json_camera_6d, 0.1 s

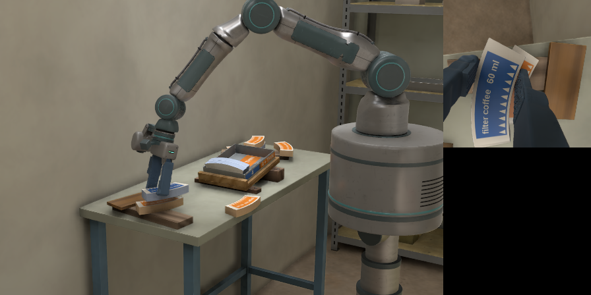R -207 123 1979, -23 97 7, -57 -19 80, 53. Camera 704, 1 -97 -25
{"arm": {"position": [-0.207, 0.123, 1.979], "rotation": [-0.792, -0.142, -0.594, -0.566, -0.192, 0.801], "gripper": 0.053}}

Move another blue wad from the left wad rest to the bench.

{"arm": {"position": [-0.160, 0.130, 1.950], "rotation": [-0.745, -0.145, -0.651, -0.636, -0.139, 0.759], "gripper": 0.043}}
